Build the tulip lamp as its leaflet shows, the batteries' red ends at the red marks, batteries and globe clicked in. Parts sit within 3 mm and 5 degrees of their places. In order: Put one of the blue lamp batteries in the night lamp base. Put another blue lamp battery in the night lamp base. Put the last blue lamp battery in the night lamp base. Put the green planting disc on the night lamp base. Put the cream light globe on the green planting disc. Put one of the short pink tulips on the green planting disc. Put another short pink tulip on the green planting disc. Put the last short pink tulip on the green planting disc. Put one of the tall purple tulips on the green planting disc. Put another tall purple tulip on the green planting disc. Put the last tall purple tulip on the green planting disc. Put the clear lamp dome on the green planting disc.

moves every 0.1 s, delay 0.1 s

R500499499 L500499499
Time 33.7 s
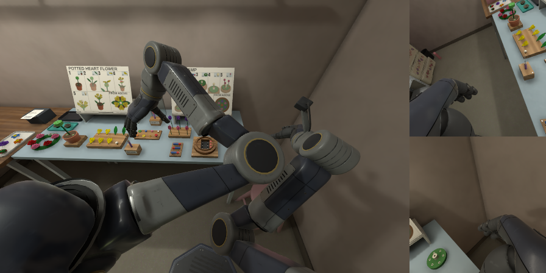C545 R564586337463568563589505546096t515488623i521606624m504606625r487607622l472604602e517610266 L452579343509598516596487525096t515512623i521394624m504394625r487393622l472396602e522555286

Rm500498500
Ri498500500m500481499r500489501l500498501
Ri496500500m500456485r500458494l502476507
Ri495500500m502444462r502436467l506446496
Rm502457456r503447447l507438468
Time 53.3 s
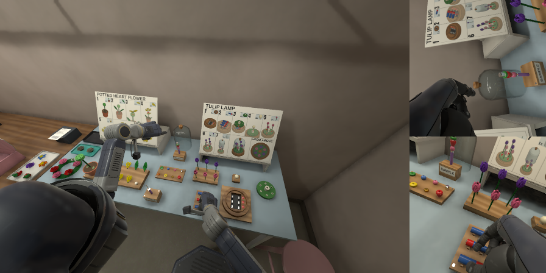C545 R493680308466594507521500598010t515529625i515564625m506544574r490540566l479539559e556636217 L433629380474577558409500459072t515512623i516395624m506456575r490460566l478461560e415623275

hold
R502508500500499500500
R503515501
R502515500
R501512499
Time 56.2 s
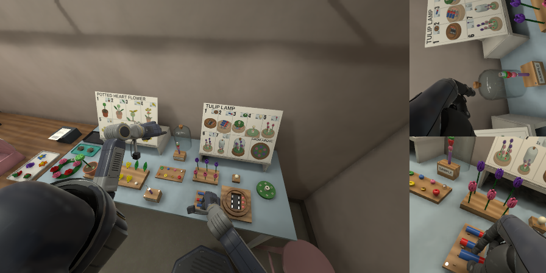C545 R501676309466594506519500598003t515531624i516555626m506544567r490540559l479539554e555635211 L434629380474577558409500459072t515512623i516395624m506456575r490460566l478461560e416623275

R550484506
R552491506
R552497506t502514496m500501498r499501499l500501499
R550506506
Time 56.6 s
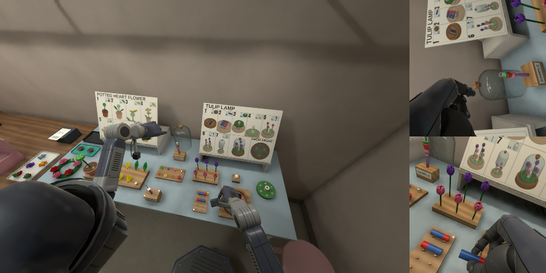C545 R523670312466594506519500598003t515531624i516555626m506544565r490541557l479540552e552634206 L433629380474577558409500459072t515512623i516395624m506456575r490460566l478461560e415623275

R545512506
R532518504m500500499r500502499l500501499
R517519501
R507512499
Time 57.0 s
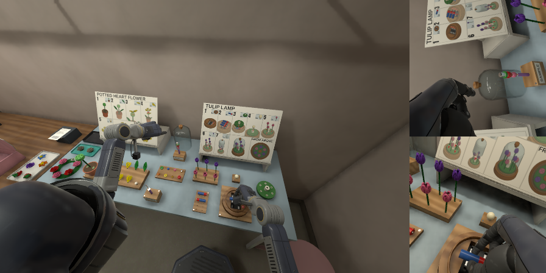C545 R539677314466594506519500598003t515532624i516555626m506545563r490542556l478541551e550634207 L433629380474577558409500459072t515512623i516395624m506456575r490460566l478461560e415623275

hold
hold
hold
hold
R500500499
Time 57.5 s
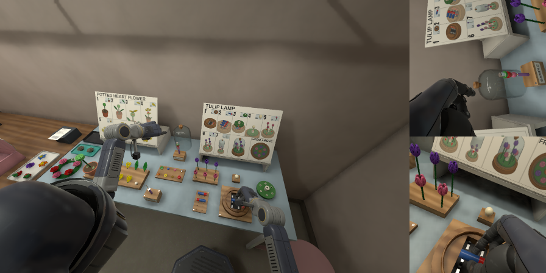C545 R540679314466594506519500598003t515531624i516555626m506545563r490543556l478542551e550634207 L433629380474577558409500459072t515512623i516395624m506456575r490460566l478461560e415623275

hold
R499500500
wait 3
R503505499500501500500t503523492i504478490m500500501r500500501l500500501
R504510500t505534484i507468481
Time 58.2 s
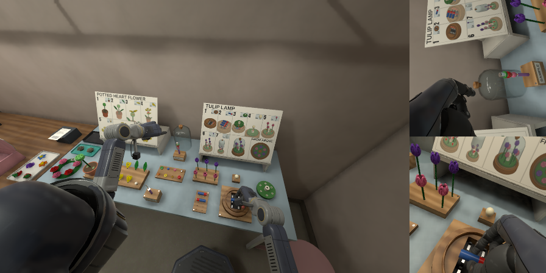C545 R540679314466594507520500598003t515532624i516555626m506545563r490543556l478542551e550634207 L433629380474577558409500459072t515512623i516395624m506456575r490460566l478461560e415623275

R503510500i507467481
R501509500t505535483i507465480m500500499r500500499
R500508499
R499509499
